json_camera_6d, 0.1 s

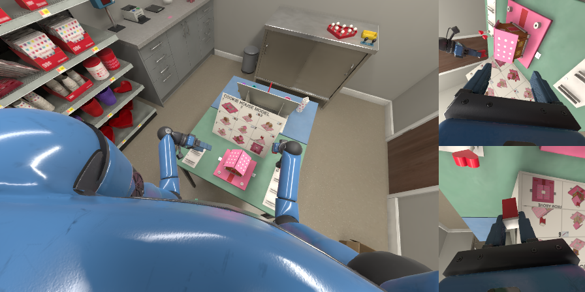R 339 12 863, 9 -1 100, -99 -14 9, 29. L -79 14 815, 80 32 51, -57 12 81, 80. Base. Camera 913, 0 -49 -87
{"right": {"position": [0.339, 0.012, 0.863], "rotation": [-0.143, 0.990, 0.020, -0.986, -0.144, 0.087], "gripper": 0.029}, "left": {"position": [-0.079, 0.014, 0.815], "rotation": [-0.200, 0.940, -0.276, -0.567, 0.119, 0.815], "gripper": 0.080}, "base": [0.000, 0.000, 0.000]}

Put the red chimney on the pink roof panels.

{"right": {"position": [0.297, 0.015, 0.848], "rotation": [0.079, 0.997, 0.016, -0.996, 0.080, -0.048], "gripper": 0.000}, "left": {"position": [-0.102, -0.008, 0.821], "rotation": [-0.201, 0.939, -0.278, -0.571, 0.118, 0.813], "gripper": 0.080}, "base": [0.000, 0.000, 0.000]}
